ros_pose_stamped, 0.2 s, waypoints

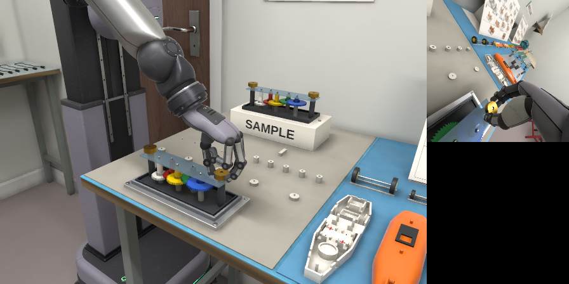R 542 -252 79, 0 0 -100, 98 20 0, 20, tips 12 22 105, 21 55 106, 5 54 106, -8 34 55. Base. Camera 822 -649 342, -55 73 -40, 80 60 0
pose: {position: {x: 0.5417, y: -0.2523, z: 0.0787}, orientation: {x: -0.634, y: -0.774, z: -0.001, w: 0.001}}
gripper: {position: 0.0201}
thumb: {thumb_x: 0.0122, thumb_y: 0.0220, thumb_z: 0.1051}
index: {index_x: 0.0205, index_y: 0.0550, index_z: 0.1058}
middle: {middle_x: 0.0049, middle_y: 0.0544, middle_z: 0.1063}
ring: {ring_x: -0.0081, ring_y: 0.0340, ring_z: 0.0552}
base: {forward: 0.0000, left: 0.0000, turn_left: 0.000}

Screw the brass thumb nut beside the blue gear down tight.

pose: {position: {x: 0.5416, y: -0.2520, z: 0.0785}, orientation: {x: -0.634, y: -0.773, z: -0.001, w: 0.001}}
gripper: {position: 0.0038}
thumb: {thumb_x: 0.0137, thumb_y: 0.0374, thumb_z: 0.0999}
index: {index_x: 0.0193, index_y: 0.0494, index_z: 0.1033}
middle: {middle_x: 0.0049, middle_y: 0.0479, middle_z: 0.1026}
ring: {ring_x: -0.0081, ring_y: 0.0340, ring_z: 0.0532}
base: {forward: 0.0001, left: -0.0001, turn_left: 0.000}
